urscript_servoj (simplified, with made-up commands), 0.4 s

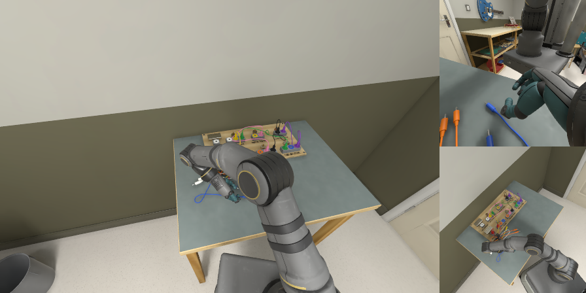R joints -30 46 18 83 -27 107 -134, 364 156 73, 27 -62 -73, -92 -40 0, 12, tips 14 22 90, 14 56 90, 6 37 61. Torso joints 540. Base. Camera 20 171 654, 69 10 -71, 15 -99 0
servoj([-0.5239, 0.7964, 0.3173, 1.4545, -0.4698, 1.8612, -2.3347])
rq_move(217)
set_thumb([0.014, 0.022, 0.090])
set_index([0.014, 0.056, 0.090])
set_middle([0.006, 0.037, 0.061])
set_torso([0.540])
set_base([0.000, 0.000, 0.0000])

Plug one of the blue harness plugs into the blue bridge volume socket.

servoj([-0.4203, 0.9748, 0.2457, 1.3282, -0.3892, 1.8113, -2.2594])
rq_move(226)
set_thumb([0.014, 0.022, 0.089])
set_index([0.014, 0.055, 0.091])
set_middle([0.006, 0.037, 0.062])
